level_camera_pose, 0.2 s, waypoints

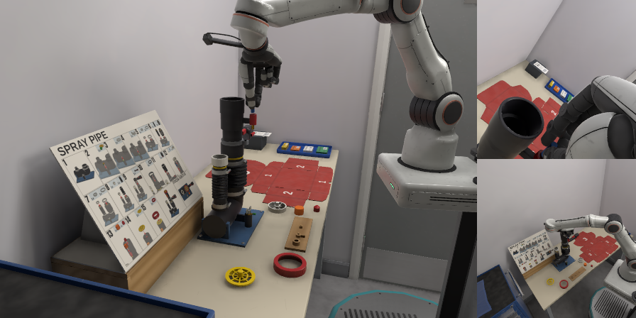R 43 190 1103, 3 98 20, 20 -20 96, 0, tips 21 58 176, 34 78 179, 8 74 177, -14 61 80, -31 59 72. Base. Camera 586, 0 32 95, 100 -1 0
R511547526503598520520480596000t500500500i500500500m500500500r500500500l500500500 B500500500

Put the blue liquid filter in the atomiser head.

R511548526503598519519481596000t502511496i499494497m500496498r499500500l501500500
